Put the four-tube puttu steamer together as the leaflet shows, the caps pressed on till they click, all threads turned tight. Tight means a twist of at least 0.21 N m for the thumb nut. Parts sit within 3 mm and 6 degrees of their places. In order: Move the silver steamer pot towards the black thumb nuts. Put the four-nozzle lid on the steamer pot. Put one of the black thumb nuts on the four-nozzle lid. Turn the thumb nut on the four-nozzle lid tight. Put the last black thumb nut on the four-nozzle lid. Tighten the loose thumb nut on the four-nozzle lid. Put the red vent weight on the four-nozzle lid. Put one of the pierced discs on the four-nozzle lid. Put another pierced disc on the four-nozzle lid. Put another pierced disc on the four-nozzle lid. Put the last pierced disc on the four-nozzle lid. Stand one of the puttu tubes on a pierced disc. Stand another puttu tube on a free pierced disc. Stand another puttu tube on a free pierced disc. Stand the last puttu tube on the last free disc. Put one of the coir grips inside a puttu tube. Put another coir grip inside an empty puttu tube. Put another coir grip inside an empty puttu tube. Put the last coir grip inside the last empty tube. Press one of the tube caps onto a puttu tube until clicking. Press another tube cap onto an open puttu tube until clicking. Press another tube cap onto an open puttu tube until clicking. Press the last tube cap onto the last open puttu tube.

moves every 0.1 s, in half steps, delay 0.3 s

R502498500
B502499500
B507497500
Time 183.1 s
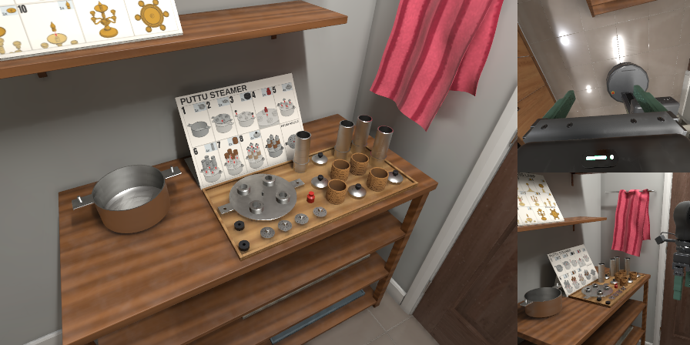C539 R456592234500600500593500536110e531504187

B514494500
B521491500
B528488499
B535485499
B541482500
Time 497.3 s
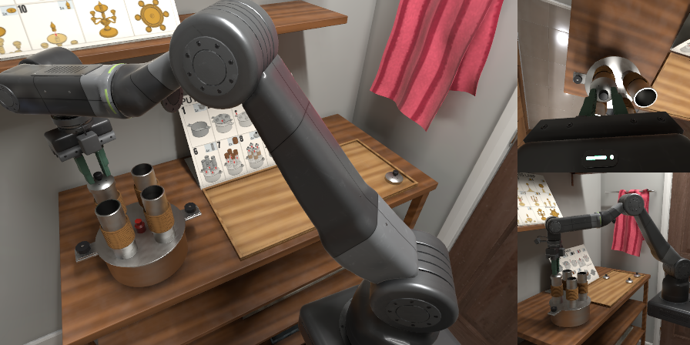C539 R413609380500600500568500573027e493528339

R504488499
R506474499
R522462503
R541458510500500500505
R567470520
R590490528
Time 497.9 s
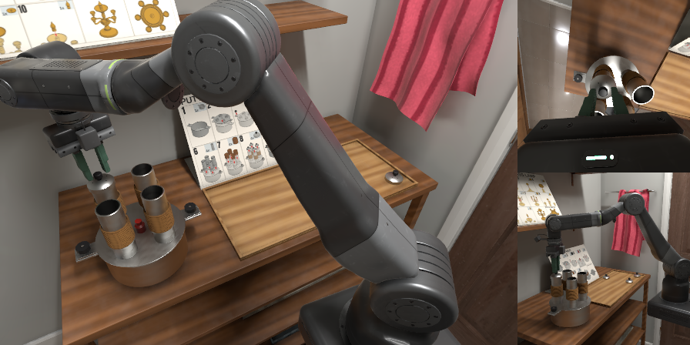C539 R414604381500600500568500573027e495526339

R602504530
R604512531
R602520530
R599524532
R599524532502500500500
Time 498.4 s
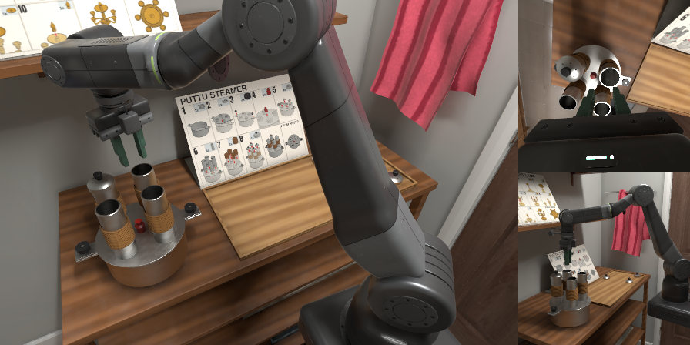C539 R438602388500600499568501573032e511515339

R602526530
R602526530
R600526530
R600526530
R599526532
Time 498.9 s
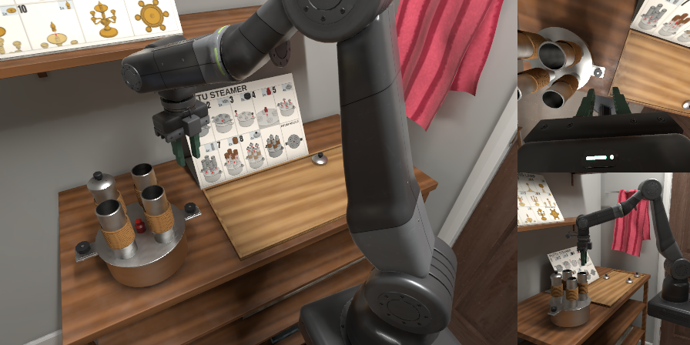C539 R465610397499600500568500573032e525509340

R599528532
R600528530
R600528530
R600526530
R599526532
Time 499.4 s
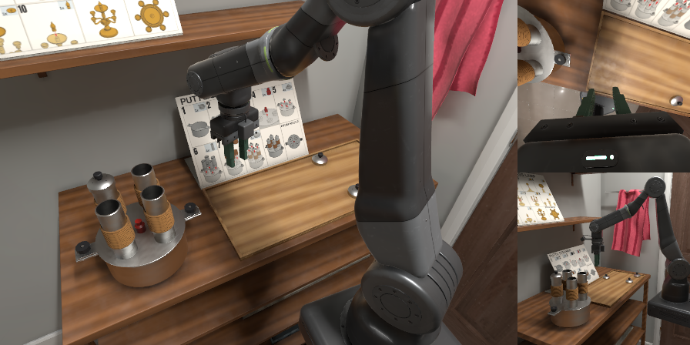C539 R492618406499600500568501573032e535507342

R599528532
R600528530
R600526530
R599528532
R599528532
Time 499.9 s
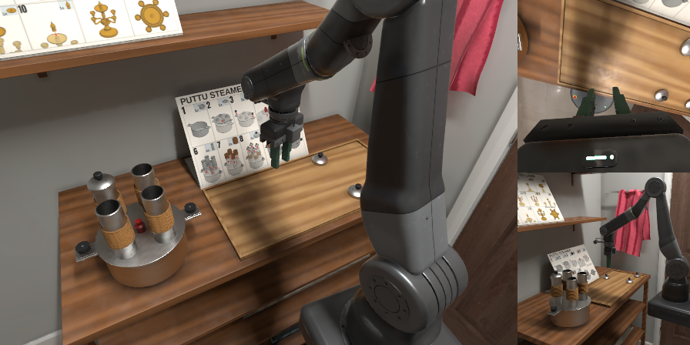C539 R520626415499600500568501573032e542507348

R597528532
R597528532
R597532532
R597536532
R593540531
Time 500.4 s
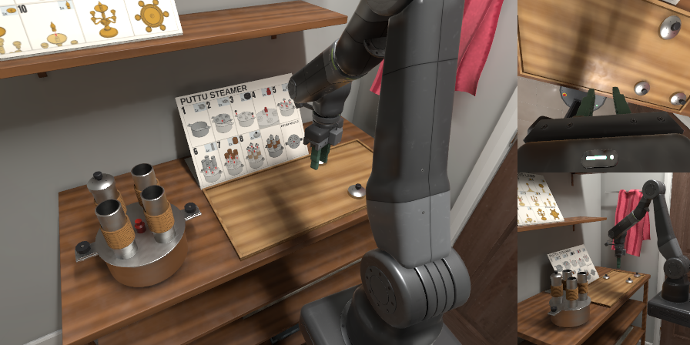C539 R547634423499600500568501573032e549509358

R590544530
R576548524
R561550519
R542554514
R525554508
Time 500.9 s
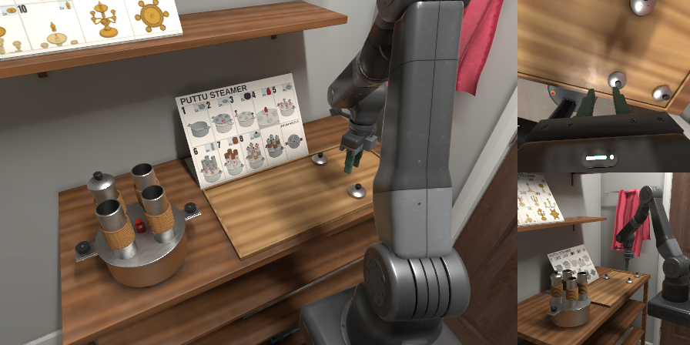C539 R574647432499600500568501573032e558516373

R510544502
R502530499
R499514498
hold
hold
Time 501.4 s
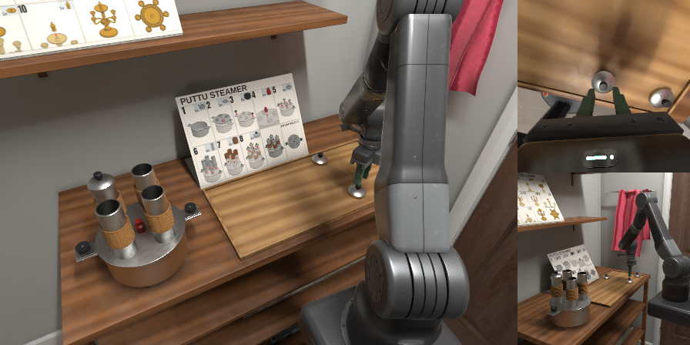C539 R578658434499600500568500573032e562523384

hold
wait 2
R497500497
hold
R499498498
hold
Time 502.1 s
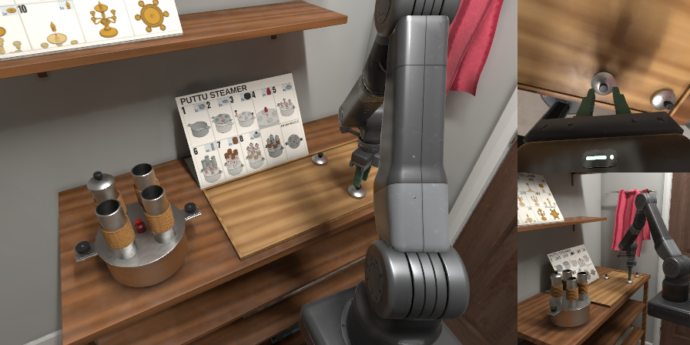C539 R578659434500600500568500573032e561524384

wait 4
R499506498
R498512500
R500520500
R500522498
R499520498
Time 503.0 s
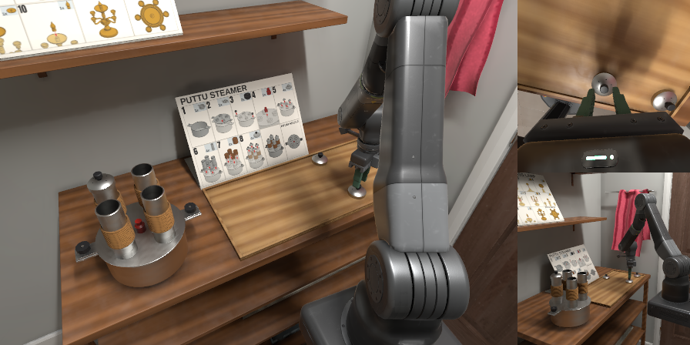C539 R578661434500600500568500573032e561525385

R499512498
R500504498
hold
hold
R499500498500500500474
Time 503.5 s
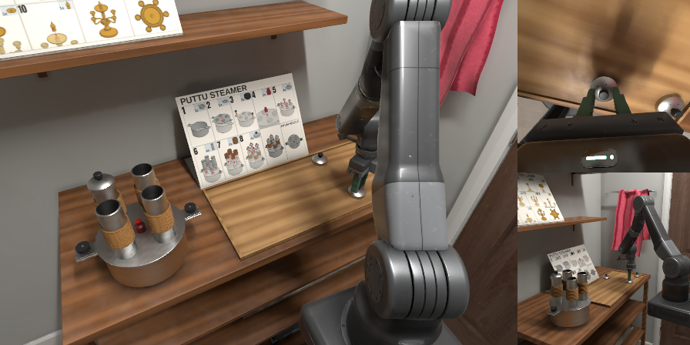C539 R578665434500600500568500573032e561527389

hold
hold
hold
hold
hold
hold
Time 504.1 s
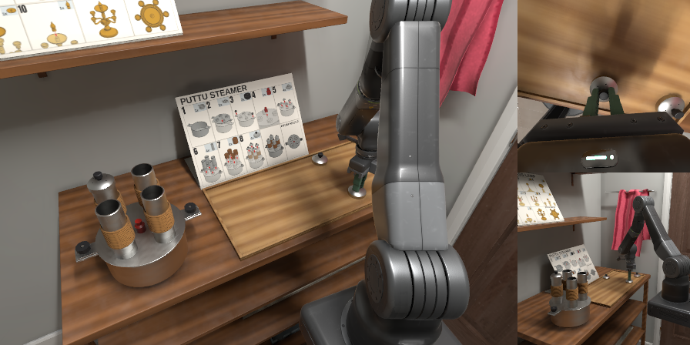C539 R578665434500600500568500573016e561527389

hold
R499484498
R497466497
R482448490
R463434481
R443430472
R427436462
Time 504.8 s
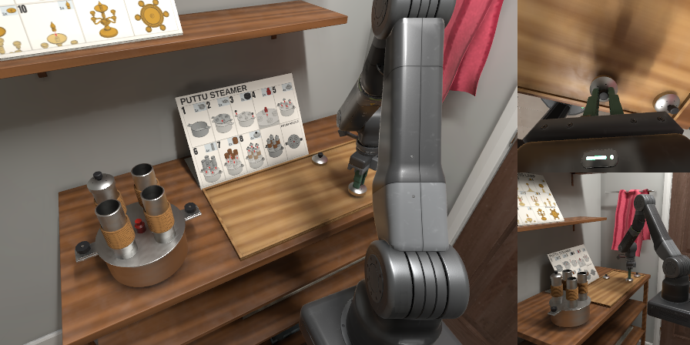C539 R575657433500600500568500573016e560523384

R418444458
R414448457
R410454456
R408458455
R408460455
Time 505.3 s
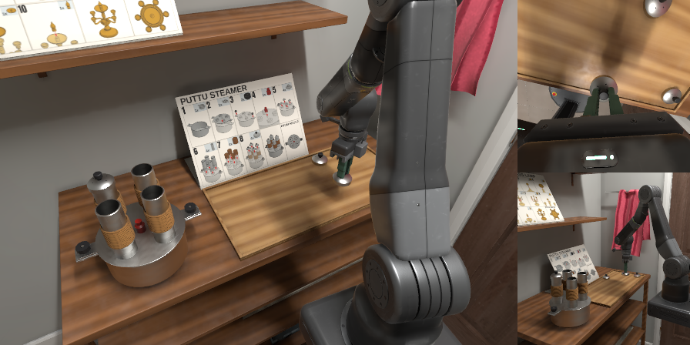C539 R556642424500600500568500573016e551512365

R408462455
R408464453
R408462455
R408462455
R408462455
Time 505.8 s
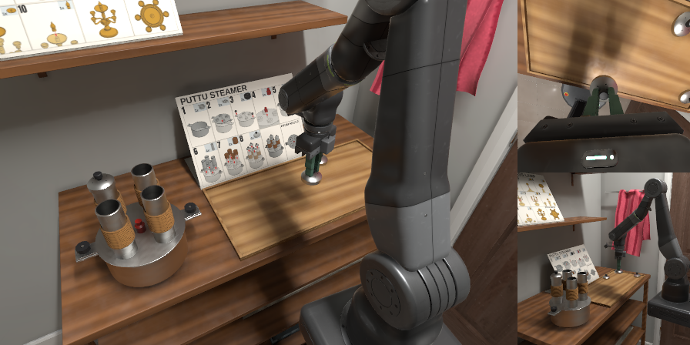C539 R531631412500600501568499573016e545506348

R408462455
R407464457
R405462457
R406462455
R408462455
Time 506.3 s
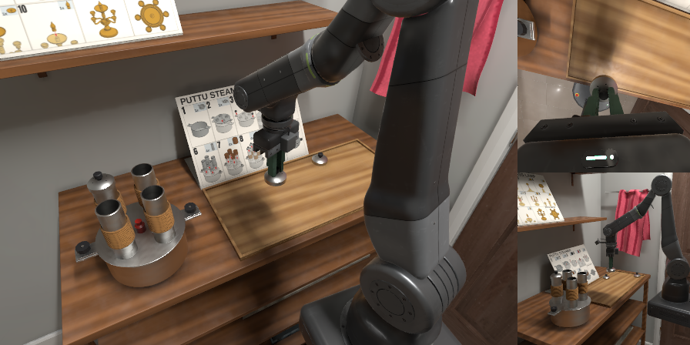C539 R506621400500600501568499573016e542504337

R407462457
R407464457
R407464457
R407462457
R408462455
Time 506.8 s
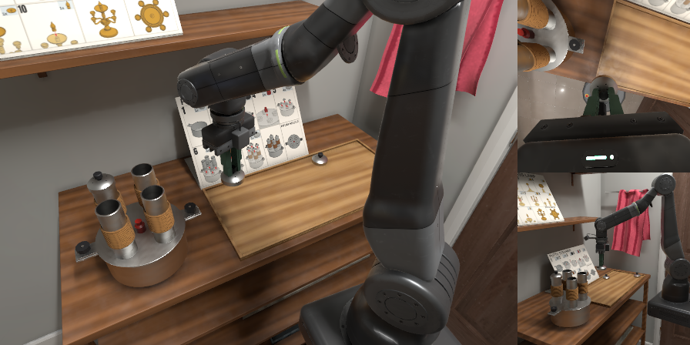C539 R480611387500600501568499573016e537504332

R408464455
R407464457
R409466458
R410468456
R410474456
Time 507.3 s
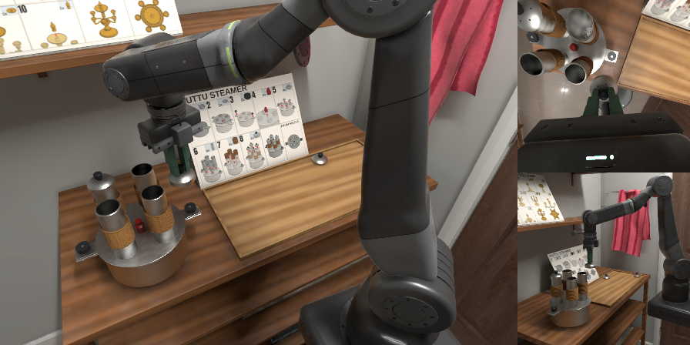C539 R451599374500600500568500573016e527507330

R414482457
R426494464
R441508471
R461526481
R479538487
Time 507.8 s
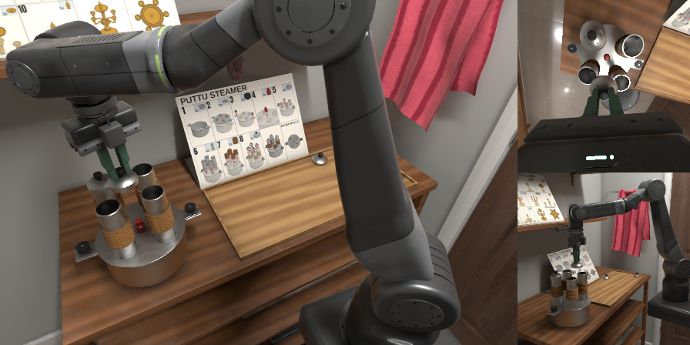C539 R430595364500600500568500573016e512513329

R493536494
R500528500
R502514500
hold
hold
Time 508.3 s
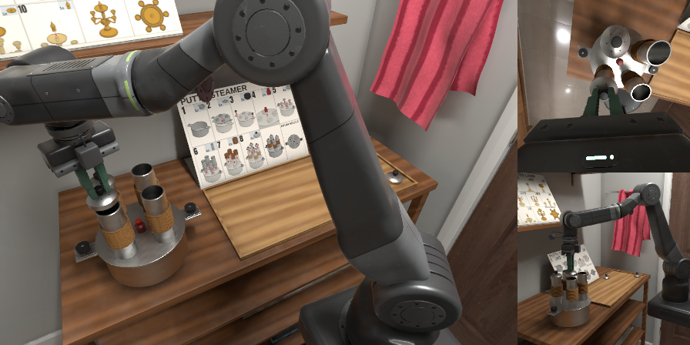C539 R423604361500600500568500573016e506516328

hold
hold
R504498501
R506498501
hold
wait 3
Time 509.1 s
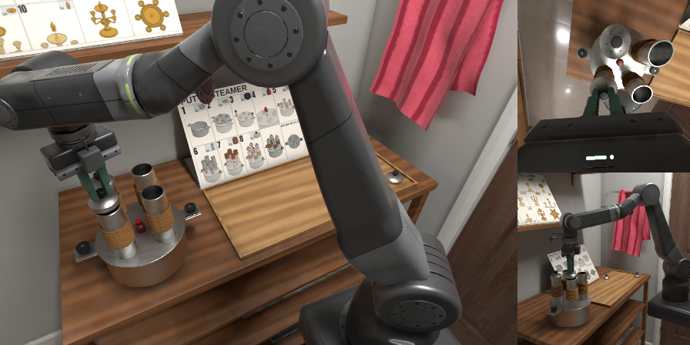C539 R423604361500600500568500573016e506516329

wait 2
R504504499
R505508497
R505512497
R504514499
R502516499
R502516500
R502514500
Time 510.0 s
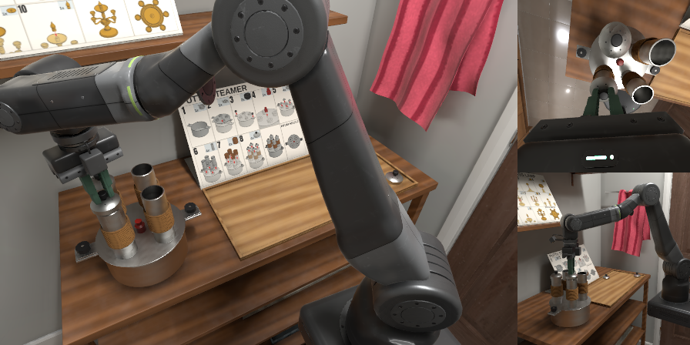C539 R424607361500600500568500573016e505517329

R502512499
R502518499
R502522500
R502524500
hold
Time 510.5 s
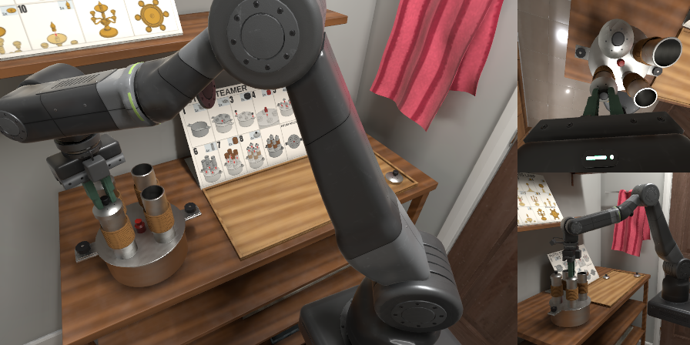C539 R424609361499600501568500573016e505517329

R504522501
hold
R504514499
R504510499
R504504499
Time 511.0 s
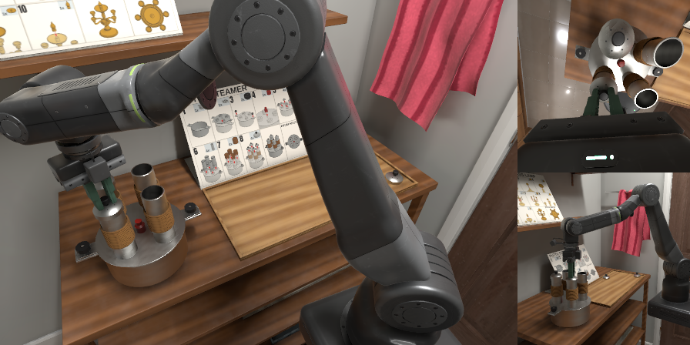C539 R424610361499600501568500574016e504517329

R504502499
hold
hold
R504500501500500498511
hold
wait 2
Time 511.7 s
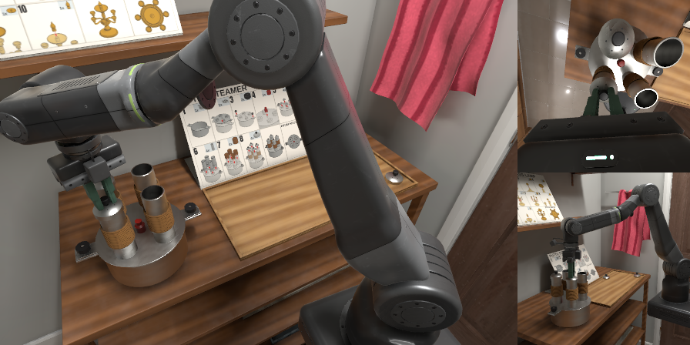C539 R424610361500600501568500574016e505517329

R502500499
hold
hold
hold
R502486500
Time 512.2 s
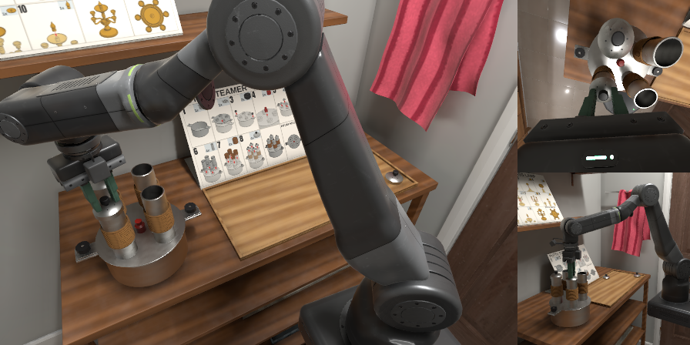C539 R424610361500600501568500573027e504517329

R506470501
R518460512
R531458526500500500505
R553470546
R572488560
R580504569
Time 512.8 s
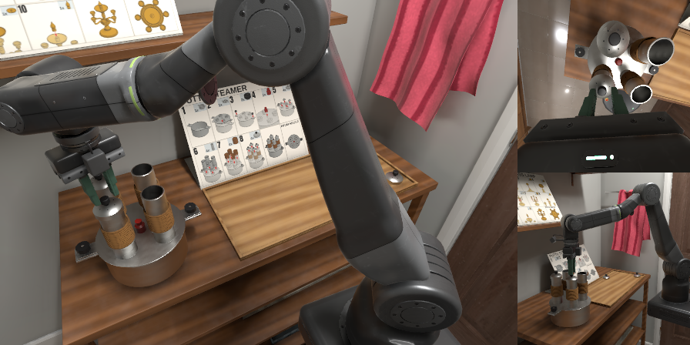C539 R426603363500600501568500573027e509515329

R580514569
R580520569
R580522569
R580526569
R578526568
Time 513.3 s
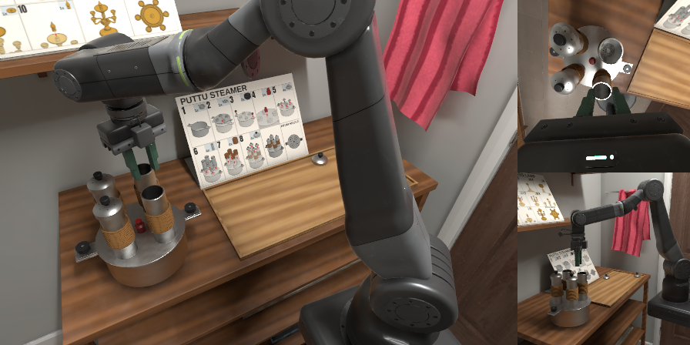C539 R448604382500600500568500574032e520510335

R580526569
R580526569
R581528567500500500500
R579528566
R578528568
